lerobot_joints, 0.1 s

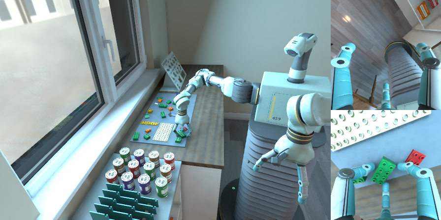R joints 98 135 -111 129 -135 98 3, 78 -543 27, 0 0 -100, -80 60 0, 59, tips 0 -37 147, 33 19 146, -32 19 147. L joints 118 6 -99 72 -100 115 -63, 511 -16 319, 0 0 -100, 0 -100 0, 142, tips 0 82 147, 71 -41 147, -71 -41 147. Torso joints 313. Base. Camera 1050 -119 841, -75 -42 -51, -45 89 -7
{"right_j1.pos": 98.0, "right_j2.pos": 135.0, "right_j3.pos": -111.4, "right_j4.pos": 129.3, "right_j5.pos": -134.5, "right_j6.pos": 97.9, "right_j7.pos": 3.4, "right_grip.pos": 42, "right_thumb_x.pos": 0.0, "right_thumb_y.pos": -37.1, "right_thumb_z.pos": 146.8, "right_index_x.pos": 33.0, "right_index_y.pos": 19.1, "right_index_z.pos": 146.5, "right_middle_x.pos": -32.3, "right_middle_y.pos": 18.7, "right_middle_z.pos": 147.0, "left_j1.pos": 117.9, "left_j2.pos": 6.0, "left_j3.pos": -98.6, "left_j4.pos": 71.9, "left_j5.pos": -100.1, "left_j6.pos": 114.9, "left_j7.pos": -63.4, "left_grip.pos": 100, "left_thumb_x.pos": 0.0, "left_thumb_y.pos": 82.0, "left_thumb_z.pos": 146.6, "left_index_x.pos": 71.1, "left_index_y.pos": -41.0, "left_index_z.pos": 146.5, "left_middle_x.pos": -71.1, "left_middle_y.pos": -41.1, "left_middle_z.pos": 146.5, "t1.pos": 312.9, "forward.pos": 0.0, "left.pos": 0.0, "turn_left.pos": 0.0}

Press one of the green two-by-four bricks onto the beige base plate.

{"right_j1.pos": 97.9, "right_j2.pos": 135.1, "right_j3.pos": -110.4, "right_j4.pos": 129.5, "right_j5.pos": -134.3, "right_j6.pos": 98.9, "right_j7.pos": 3.0, "right_grip.pos": 25, "right_thumb_x.pos": 0.0, "right_thumb_y.pos": -24.3, "right_thumb_z.pos": 146.8, "right_index_x.pos": 22.6, "right_index_y.pos": 12.9, "right_index_z.pos": 146.5, "right_middle_x.pos": -20.9, "right_middle_y.pos": 12.0, "right_middle_z.pos": 147.0, "left_j1.pos": 118.0, "left_j2.pos": 6.0, "left_j3.pos": -98.6, "left_j4.pos": 71.8, "left_j5.pos": -100.0, "left_j6.pos": 114.9, "left_j7.pos": -63.5, "left_grip.pos": 100, "left_thumb_x.pos": 0.0, "left_thumb_y.pos": 82.0, "left_thumb_z.pos": 146.6, "left_index_x.pos": 71.1, "left_index_y.pos": -41.0, "left_index_z.pos": 146.5, "left_middle_x.pos": -71.1, "left_middle_y.pos": -41.1, "left_middle_z.pos": 146.5, "t1.pos": 312.5, "forward.pos": 0.0, "left.pos": 0.0, "turn_left.pos": 0.0}
